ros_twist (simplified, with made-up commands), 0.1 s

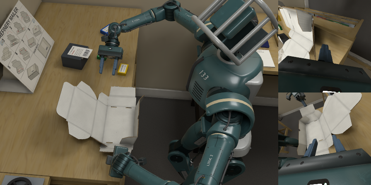R 512 -188 1008, 8 83 -55, 99 -11 -3, 50. L 428 230 924, 22 -57 -79, 11 82 -56, 0. Base. Camera 319 939 2050, 2 -70 -72, -100 -7 3

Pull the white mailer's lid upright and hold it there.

right_twist: {linear: {x: 0.067, y: 0.007, z: -0.030}, angular: {x: 0.48, y: 0.47, z: -0.30}}
right_gripper: {position: 0.050}
left_twist: {linear: {x: 0.000, y: 0.000, z: 0.000}, angular: {x: 0.00, y: 0.00, z: 0.00}}
left_gripper: {position: 0.000}
cmd_vel: {linear: {x: 0.000, y: 0.000}, angular: {z: 0.00}}
